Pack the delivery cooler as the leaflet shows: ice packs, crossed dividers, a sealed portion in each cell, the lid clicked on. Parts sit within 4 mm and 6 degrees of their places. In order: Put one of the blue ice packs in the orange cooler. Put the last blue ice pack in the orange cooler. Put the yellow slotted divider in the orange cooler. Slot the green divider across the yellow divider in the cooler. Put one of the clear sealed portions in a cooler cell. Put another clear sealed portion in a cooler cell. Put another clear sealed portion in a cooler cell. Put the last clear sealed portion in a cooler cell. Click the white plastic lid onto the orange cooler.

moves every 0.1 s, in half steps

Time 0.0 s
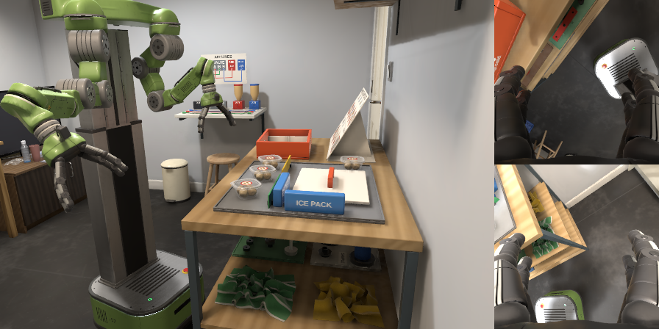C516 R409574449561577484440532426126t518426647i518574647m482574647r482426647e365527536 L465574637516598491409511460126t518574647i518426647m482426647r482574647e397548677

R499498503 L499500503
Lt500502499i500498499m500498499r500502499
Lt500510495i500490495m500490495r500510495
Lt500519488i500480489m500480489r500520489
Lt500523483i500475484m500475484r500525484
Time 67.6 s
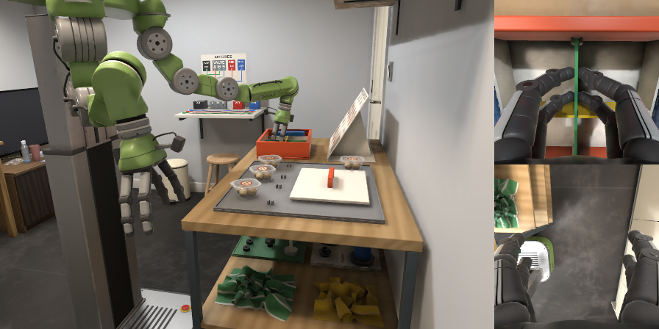C516 R456573408517598496479500402126t518426647i518574647m482574647r482426647e406530475 L532597656479598503522501598002t519508646i518490646m482491646r482509646e476532622

Lt500502500i500498500m500498500r500502500
Lt500506500i500495500m500495500r500505500
Lm500494500r500506500
L497496499m500496500r500504500
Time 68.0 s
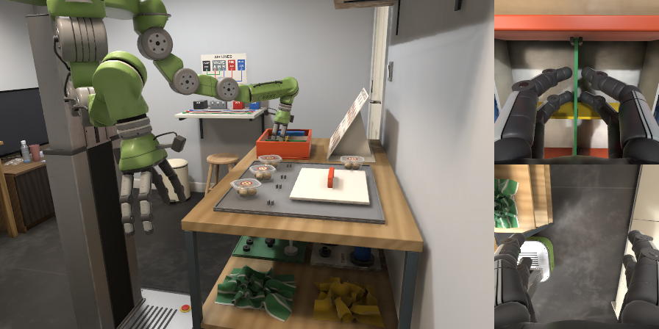C516 R456573408517598496479500402126t518426647i518574647m482574647r482426647e406530475 L532597657478598503522502598012t519514646i518486646m482486646r482514646e476532622

Lr500502501
L497482499t500501501
L497454499i500500501
L498430501
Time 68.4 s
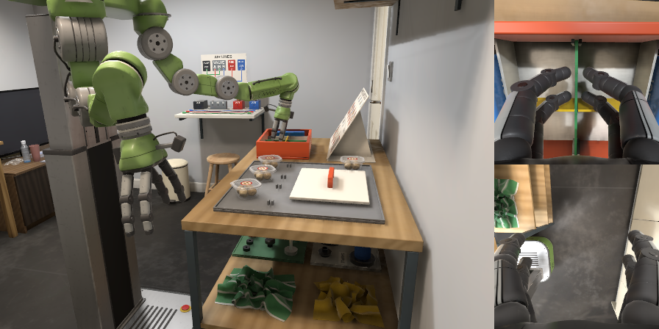C516 R456573408517598496479500402126t518426647i518574647m482574647r482426647e406530475 L532591656479598503522501598014t519515647i518485647m482485646r482515647e475531622

L497420499
L497434499
L497466499500500500500
hold
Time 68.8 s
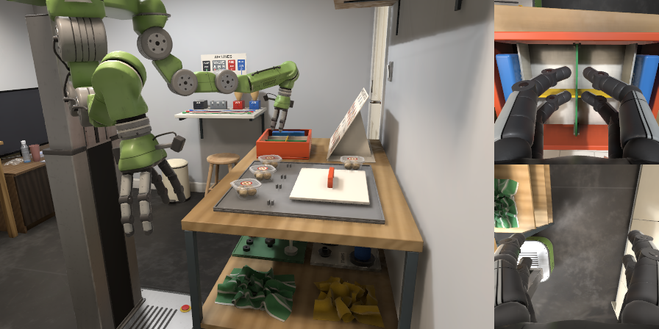C516 R456573408517598496479500402126t518426647i518574647m482574647r482426647e406530475 L532581656479598504522501598014t519515647i518485647m482485646r482515647e475525622

L498498501
hold
hold
hold
L495498498
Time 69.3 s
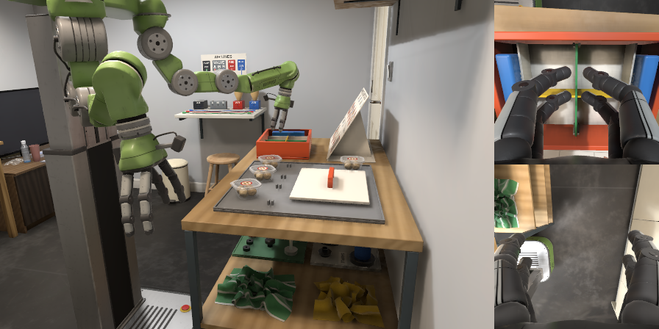C516 R456573408517598496479500402126t518426647i518574647m482574647r482426647e406530475 L532581657479598503522501598014t519515647i518485647m482485646r482515647e475525622

hold
hold
hold
L495496476500512500500t500505500i500495500m500494501r500505500
L490494450501526502500t500511500i500489500m500489501r500511500
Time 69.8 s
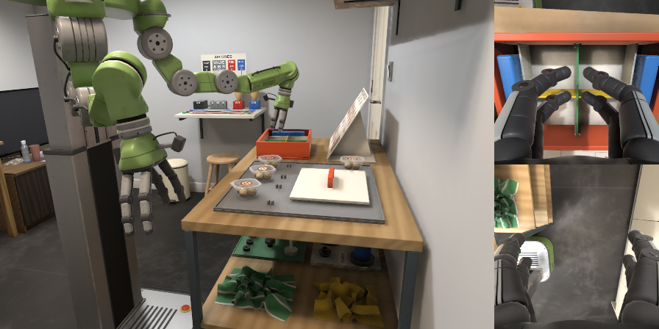C516 R456573408517598496479500402126t518426647i518574647m482574647r482426647e406530475 L532580655479598504525501597016t519516647i518484647m482485646r482515647e475526621

L488490426501542504500t500515500i500484500m500484500r500516500
L487488413502554506500t500517500i500482500m500482500r500518500
L487490407504564505500t500518500i500481500m500481500r500519500
L485494407504570505500t500518500i500481500m500481500r500519500
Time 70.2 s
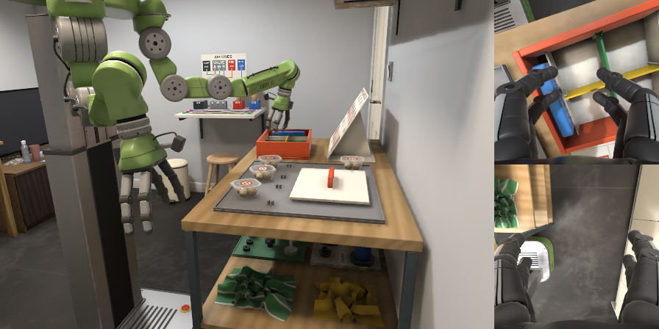C516 R456573408517598496479500402126t518426647i518574647m482574647r482426647e406530475 L530579638480597514558500581054t519536647i518465647m482465647r482534647e469531609

L485496412504572505500t500518500i500481500m500481500r500519500
L485498418505570507500t500518499i500481499m500481499r500519499
L486500420504570505500t500517499i500482499m500482499r500518499
L486504420506572504500
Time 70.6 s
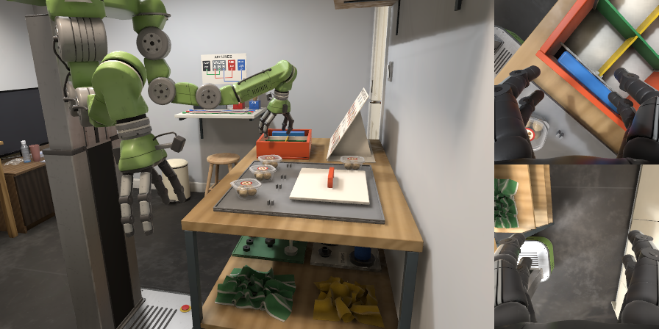C516 R456573408517598496479500402126t518426647i518574647m482574647r482426647e406530475 L527578621488596526591500542100t519558647i518443647m482443647r482557647e461538598

L486506420505570502500t500506500r500507500
L486508420505570502500
L485508418504570500500m500499500
L484512416506570500500
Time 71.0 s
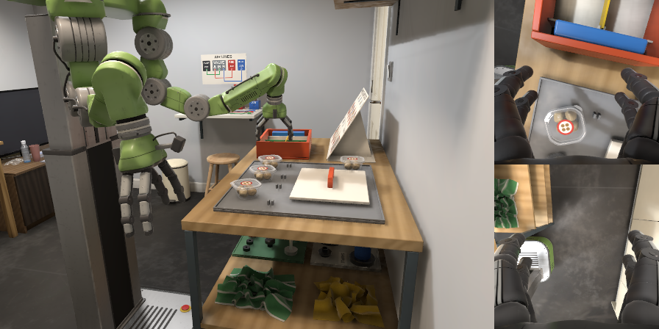C516 R456573408517598496479500402126t518426647i518574647m482574647r482426647e406530475 L525579606501594533600500498112t519564647i518436647m482437646r482564646e452548591

L485516414506566498500
L484518416504560499500
L486516428502546499500
L491512448502532499500
